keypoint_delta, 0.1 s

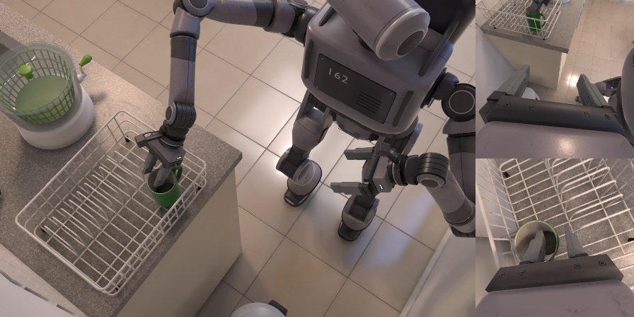R -267 1191 568, -44 80 -41, -67 0 74, 40. L 219 1071 516, -78 56 27, 41 14 90, 94. Camera 1299, -3 89 46, 100 3 0

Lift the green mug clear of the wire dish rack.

R499506500499499499499499499 L500500500
